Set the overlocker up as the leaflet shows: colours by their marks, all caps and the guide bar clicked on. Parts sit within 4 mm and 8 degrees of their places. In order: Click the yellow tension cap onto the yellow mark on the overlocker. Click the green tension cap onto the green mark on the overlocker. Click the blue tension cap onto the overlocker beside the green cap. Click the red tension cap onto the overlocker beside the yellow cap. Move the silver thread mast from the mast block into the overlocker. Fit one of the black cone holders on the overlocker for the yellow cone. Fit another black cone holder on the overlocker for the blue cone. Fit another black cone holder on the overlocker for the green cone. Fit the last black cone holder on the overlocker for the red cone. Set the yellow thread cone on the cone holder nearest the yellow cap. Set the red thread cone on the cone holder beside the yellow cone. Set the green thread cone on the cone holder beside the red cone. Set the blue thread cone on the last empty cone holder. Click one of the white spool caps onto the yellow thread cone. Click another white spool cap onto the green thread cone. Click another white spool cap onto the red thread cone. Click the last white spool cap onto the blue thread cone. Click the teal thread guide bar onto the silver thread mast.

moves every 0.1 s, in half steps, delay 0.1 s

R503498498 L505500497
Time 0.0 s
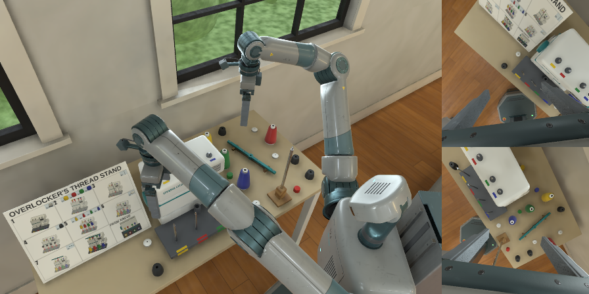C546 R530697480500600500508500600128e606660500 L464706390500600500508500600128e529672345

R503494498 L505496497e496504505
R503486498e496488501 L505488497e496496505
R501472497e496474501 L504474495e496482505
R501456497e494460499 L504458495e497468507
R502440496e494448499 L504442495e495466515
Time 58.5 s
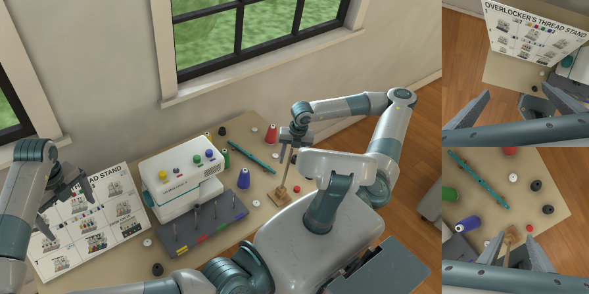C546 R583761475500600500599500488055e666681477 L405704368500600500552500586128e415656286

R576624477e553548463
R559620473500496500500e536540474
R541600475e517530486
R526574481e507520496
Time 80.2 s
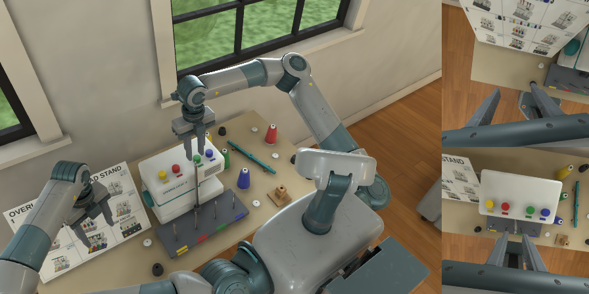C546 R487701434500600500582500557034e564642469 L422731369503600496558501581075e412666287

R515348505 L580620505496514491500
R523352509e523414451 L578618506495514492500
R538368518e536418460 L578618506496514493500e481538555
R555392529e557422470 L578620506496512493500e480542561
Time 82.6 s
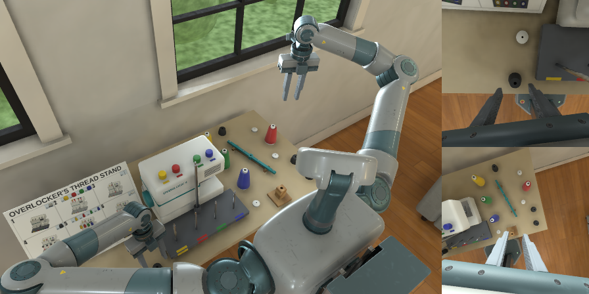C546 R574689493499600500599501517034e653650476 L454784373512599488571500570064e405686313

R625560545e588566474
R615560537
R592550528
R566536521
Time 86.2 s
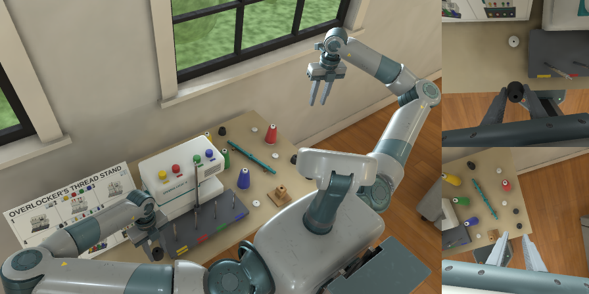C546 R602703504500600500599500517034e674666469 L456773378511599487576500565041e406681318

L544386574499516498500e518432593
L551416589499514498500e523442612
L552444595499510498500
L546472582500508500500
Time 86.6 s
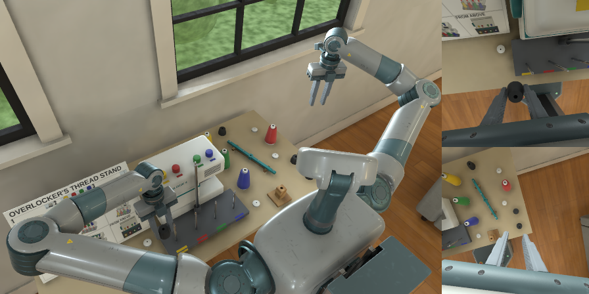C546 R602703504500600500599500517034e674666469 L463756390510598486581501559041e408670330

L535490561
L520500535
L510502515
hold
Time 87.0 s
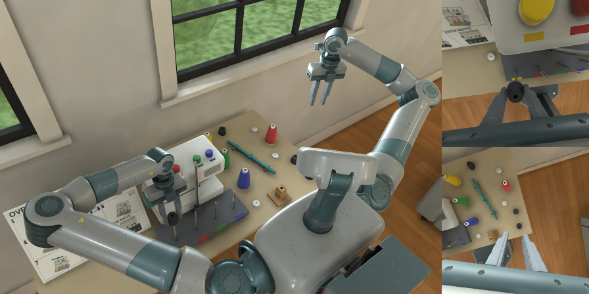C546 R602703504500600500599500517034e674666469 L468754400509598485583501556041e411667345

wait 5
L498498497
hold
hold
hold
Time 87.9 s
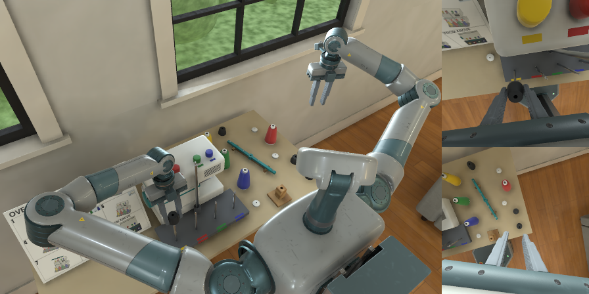C546 R602703504500600500599500517034e674666469 L468754400509598485583501556041e411667345

L499514498
L499528498
L499542498
L501546497
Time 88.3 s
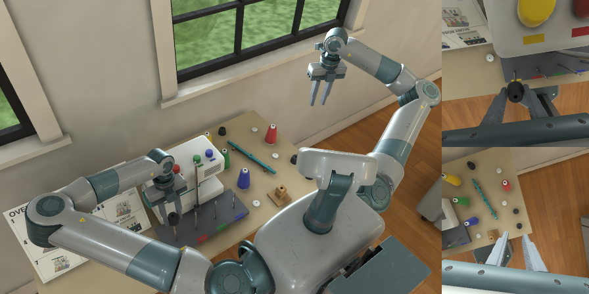C546 R602703504500600500599500517034e674666469 L468758401509598485583501556041e411669346

L501544497
L501538497e498518508
L501526497
hold
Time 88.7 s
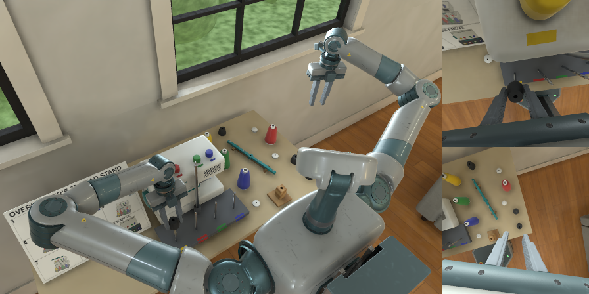C546 R602703504500600500599500517034e674666469 L468764400509598485583501556041e411672347

hold
hold
hold
L499510498
L499526498
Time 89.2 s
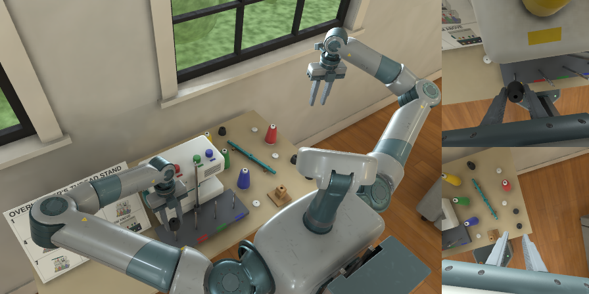C546 R602703504500600500599500517034e674666469 L468765400509598485583501556041e411673347

L499556498
L499582498
L498602497e499558520
L498608497
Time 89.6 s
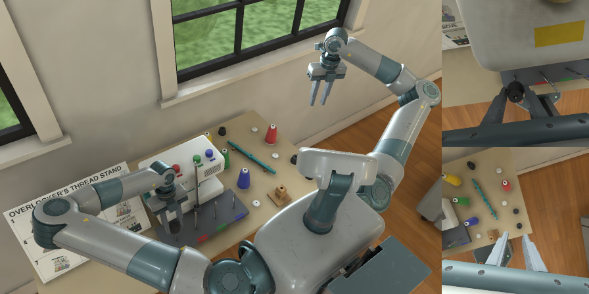C546 R602703504500600500599500517034e674666469 L468774401509598485583501556041e411680350

L498596497
L499576498
L499554498
L499536498
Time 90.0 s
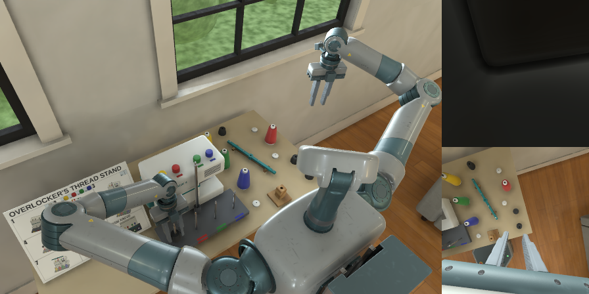C546 R602703504500600500599500517034e674665469 L468789401510598485583501556041e411688352

hold
L498508497500500500517
hold
hold
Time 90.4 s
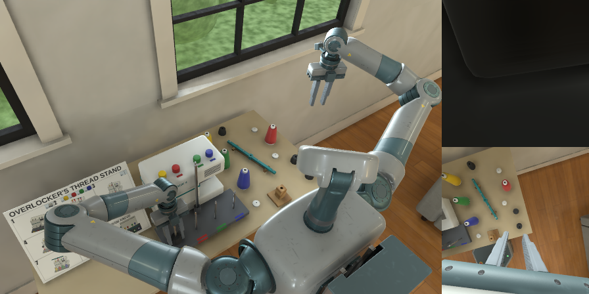C546 R602703504500600500599500517034e674665469 L468792400509598485583501556058e411689352

L501500497
R499498496500500500503 L501496497
R501510494500502500500 L501486497
R503526491503506501505 L501468497
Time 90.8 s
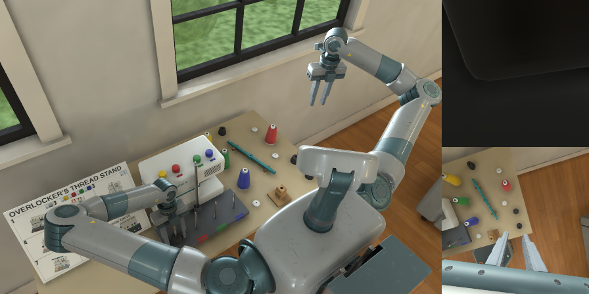C546 R602703504500600500599500517037e674665469 L468792400509598485583501556058e411689352

R507556486506514501500 L501436497503498501500
R510586482508520502506 L501404497503494501500e496438479
R512610475510528501500 L498378494504490502500
R514626474514534500507 L497362492505486504500
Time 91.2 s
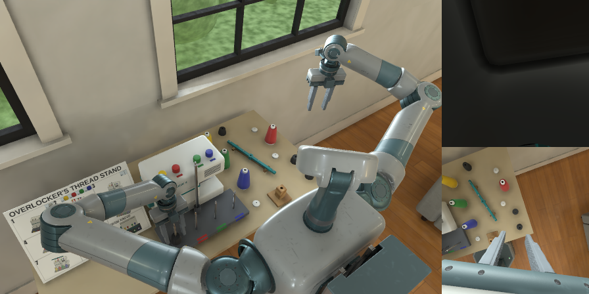C546 R603713502500600503600500509048e679672467 L468782400509599487582500558058e410681349

R515632471516540499500 L494356487505484504500
R516636470517542501507 L494354483505482504500e499418448
R518638469516544499500 L489354476505482504500e502420441
R521636470518544498500 L485356469505480504500e504422433
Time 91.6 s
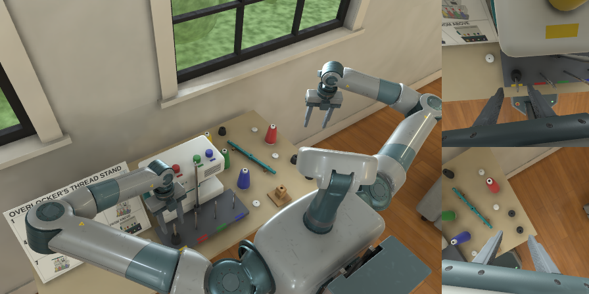C546 R606731499502599510600499491062e683678464 L467763399508599490577500564058e410672343

R523638473517544496500 L478360459506480506500e504430418
R523636473518544495500 L469368449504478507500e504440407
R522636476517542496500 L454384432504478507500e502460389
R524636477516540495503 L436402417504478507500e500482369
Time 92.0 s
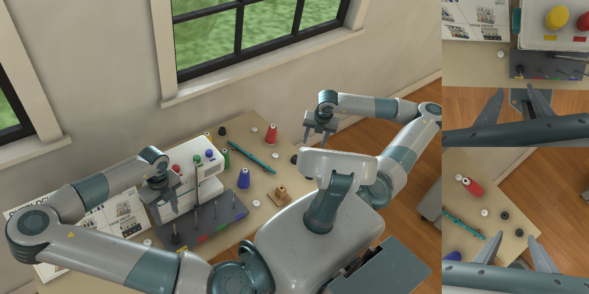C546 R609754495507598519594499467062e686685462 L464740394506600494569500572058e410660330

R525630479514536496500 L418424410504478507500e499506355
R525620479511532495500e475518524 L403440410503480505500e501524356
R521596481509524496500 L388446420503480505500e506534370
R515568486505516497500 L380446433503482505500e509536389
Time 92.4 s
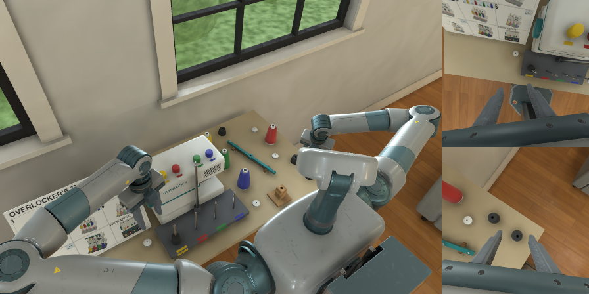C546 R613775492515596524585500448065e684689464 L453727381503600498560500580058e410659308

R509538492503508498500 L373444449502484506500e509530411
L371440460502488506500e509522437
R503506498 L369436471e508512457
L369434475
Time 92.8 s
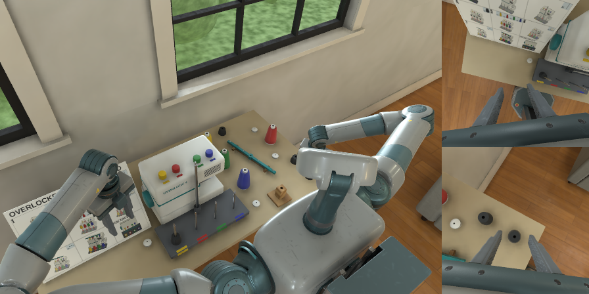C546 R615784491518595525582500442065e682690466 L431716372501600500552499585058e412665289

L373434480
L381438482
L406450487
L432464492
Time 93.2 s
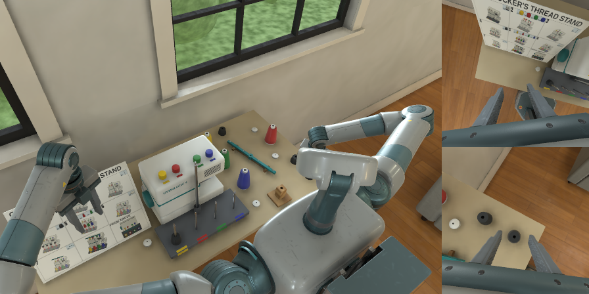C546 R615784491518595525582500442065e682690466 L414708369501600500552499586058e412665288

L459478496
hold
hold
hold
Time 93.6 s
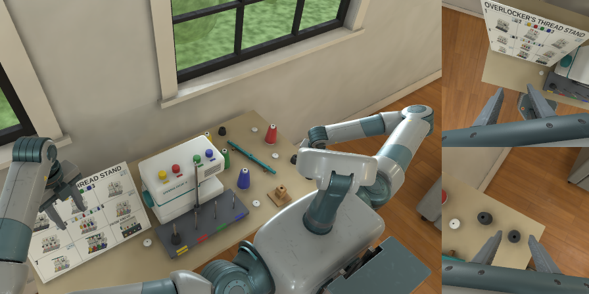C546 R615784491518595525582500442065e682690466 L405703369500600500552500586058e412664288

hold
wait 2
L504498499
hold
hold
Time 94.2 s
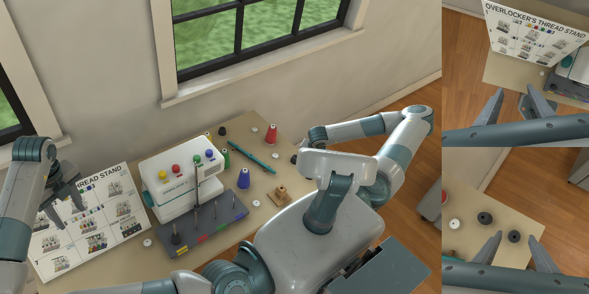C546 R615784491518595525582500442065e682690466 L405703369500600500552500586058e412664289

hold
hold
R499514498
R498532497
R498558497
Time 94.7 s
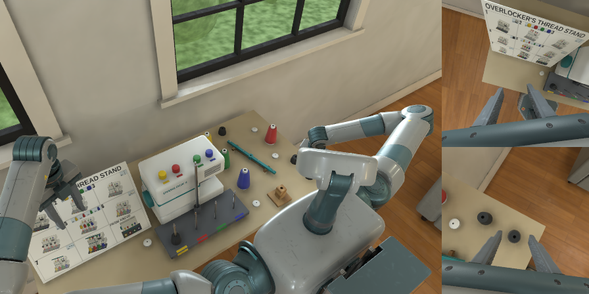C546 R615785491518595525582500442065e682690466 L405703369500600500552500586058e412664289

R499576498e476528518
R501572497
R501558497
R501534497
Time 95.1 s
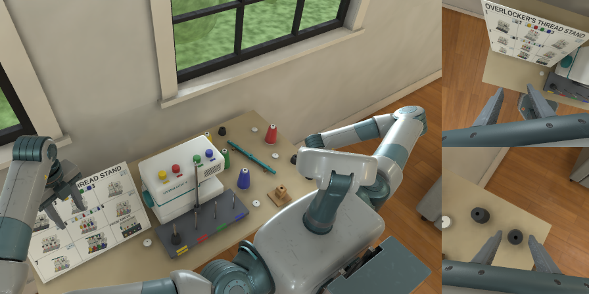C546 R614797490518595525582500442065e678694469 L405703369500600500552500586058e412664289

hold
hold
R502500499500500500460
R502500499500500500460
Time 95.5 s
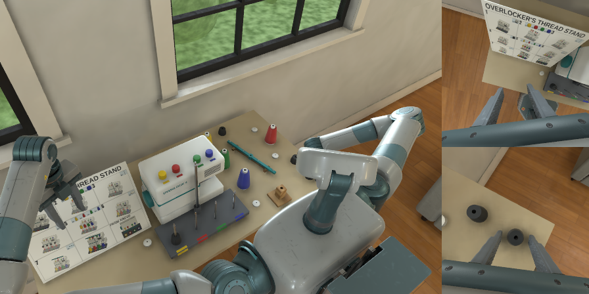C546 R614799490518595525582500442065e677695470 L405703369500600500552500586058e412664289

R502500499500500500460
R502500499500500500490
R502498499500500500490
R500488500500500500490
R498472497
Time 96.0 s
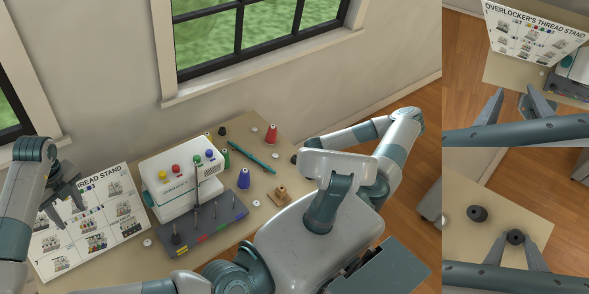C546 R614799490518595525582500442041e677695470 L405703369500600500552500586058e412664289

R484446494
R468424487
R444410479500492500500
R420402473500484500500
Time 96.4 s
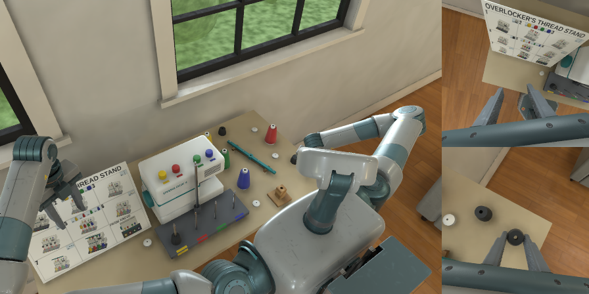C546 R611791490518595525582500442041e678693469 L405703369500600500552500586058e412664289

R400404465500474500500e429466549 Le499500503
R388410461500468500500e413458557
R381418456500464500500
R377424454500462500500
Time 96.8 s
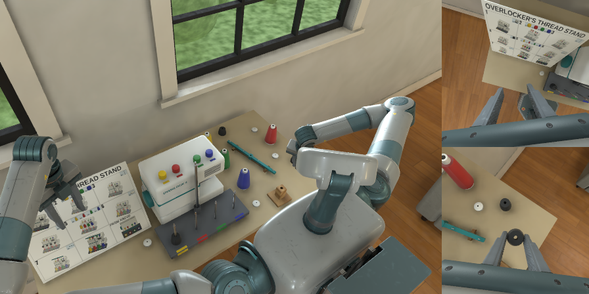C546 R596776485514595528589500454041e669689476 L405703369500600500552500586058e412664289

R375432450500460500500
R372438447500458500500
R371446441500456500500e358458545
R369452438500456500500e354456540
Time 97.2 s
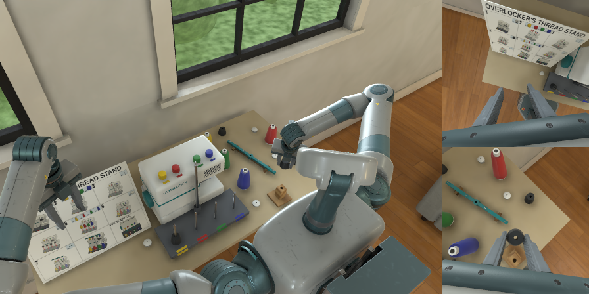C546 R573764476507595531597500477041e645681487 L405703369500600500552500586058e412664289

R370456432498454501500e348458527
R373456426498456501500e351462521
R378458419498456501500e352462511
R381458413500458500500e347464504
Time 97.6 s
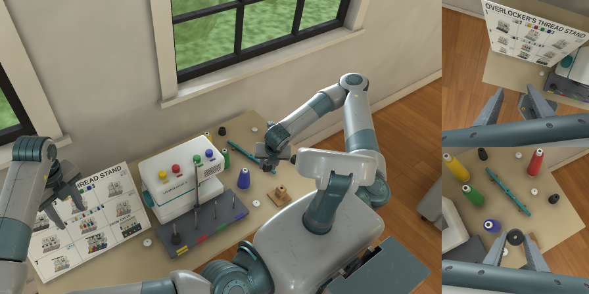C546 R552758465500595531600500501041e621674491 L405703369500600500552500586058e412664289

R386464405500458500500e346466495
R391472399498460501500e346474483
R397486397498464501500e350484479
R406496404498470501500e358496473
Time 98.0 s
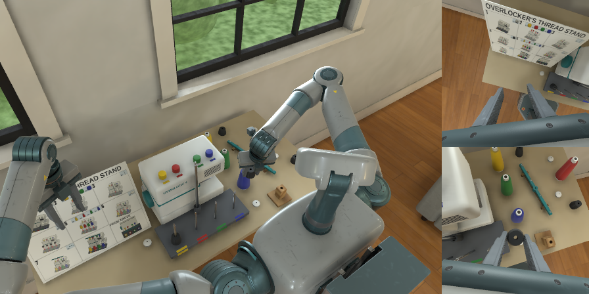C546 R535753450494595531597499523041e596669489 L405703369500600500552500586058e412664289

R427504421498478501500e385502474
R448506443498484501500
R471506466
hold
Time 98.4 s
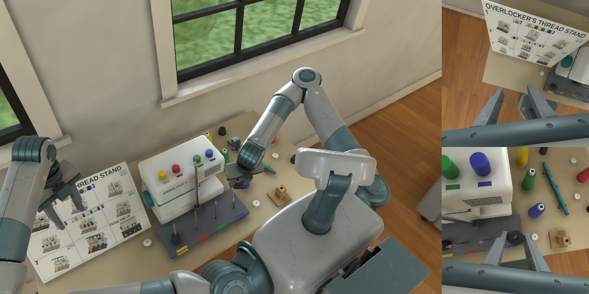C546 R524754439490595529594499533041e580669486 L405703369500600500552500586058e412664289

hold
R502498499501500502500
hold
hold
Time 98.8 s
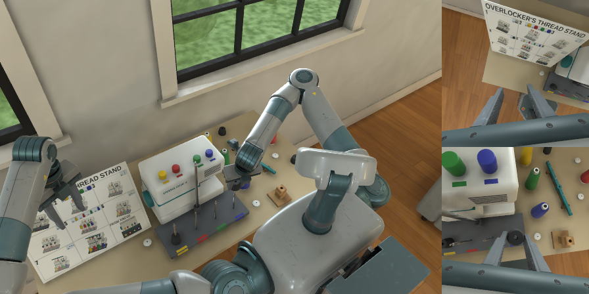C546 R523754439490595529594500534041e580670485 L405703369500600500552500586058e412664289

R504512499
R504528499
R506542498
R503546498
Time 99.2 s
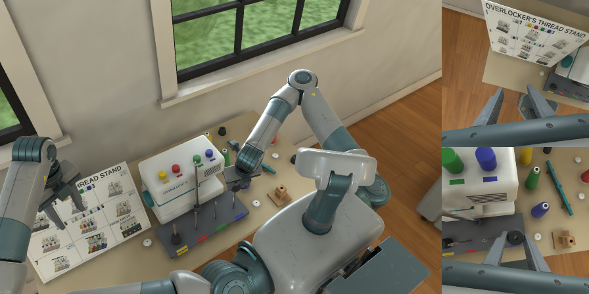C546 R524756439490595529594500533041e579671486 L405703368500600500552500586058e412664289

R503542498
R502536499
R503526498
hold
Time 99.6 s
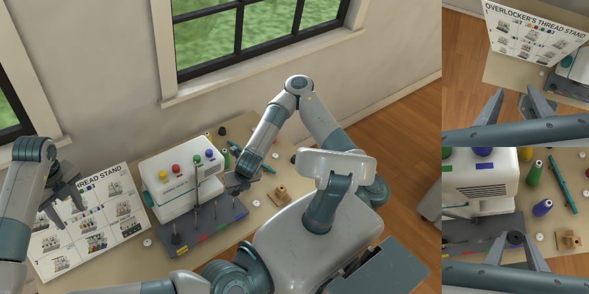C546 R524764439490595529594500533041e578678486 L405703369500600500552500586058e412664289

hold
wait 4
R503498501
R504498502
hold
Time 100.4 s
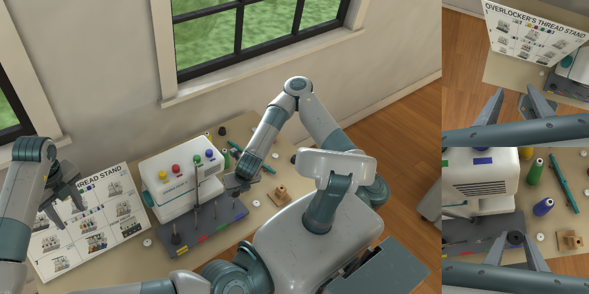C546 R524765439490595529594500533041e577678486 L405703369500600500552500586058e412664289

hold
hold
hold
R502512499
R502528499
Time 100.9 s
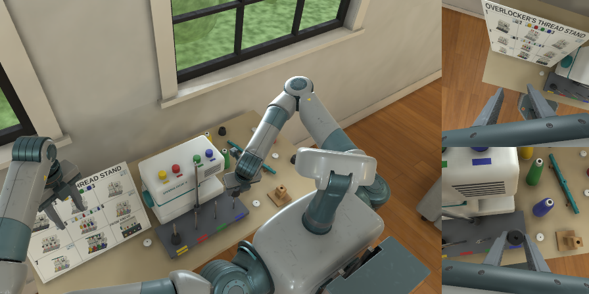C546 R524764439490595529594500533041e578678486 L405703369500600500552500586058e412664289

R503556501
R503582501
R503602501e490578499 Le499500503
R504608499
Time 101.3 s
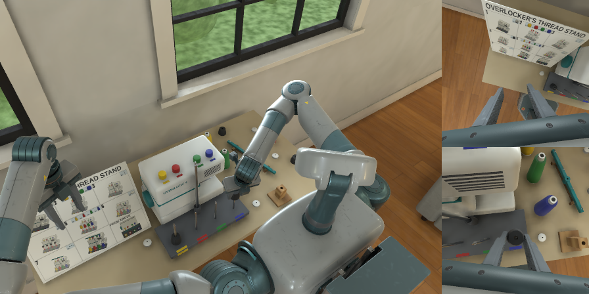C546 R524772439490595529594500533041e577684486 L405703368500600500552500586058e412664289

R504594499 L503498501
R504574499
R502552499
R502536499
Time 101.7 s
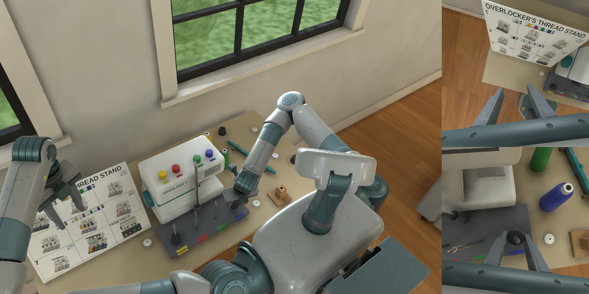C546 R524788439490595529594500533041e576698486 L405703369500600500552500586058e412664289

hold
R503510501500500500518
hold
hold
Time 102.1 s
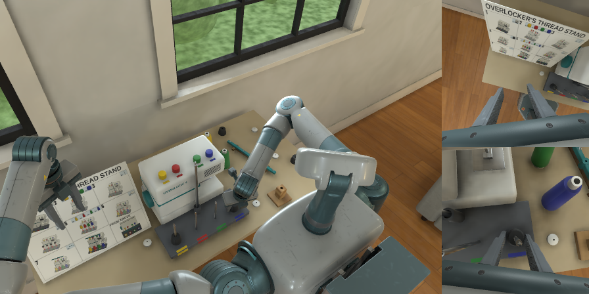C546 R524792439490595529594500533059e576700486 L405703369500600500552500586058e412664289

R502498499
R502496499
R502484499
R502466499
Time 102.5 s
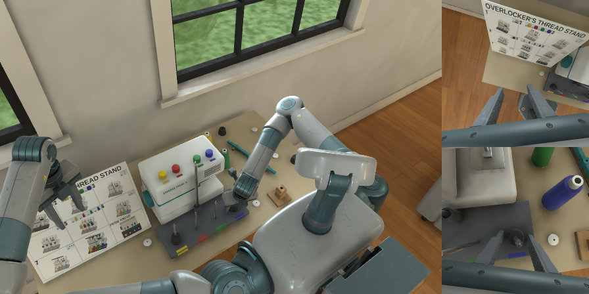C546 R524792439490595529594500533059e576700486 L405703369500600500552500586058e412664289

R501436502
R501406504
R499380513e517398508
R501368521497502499500e534390509
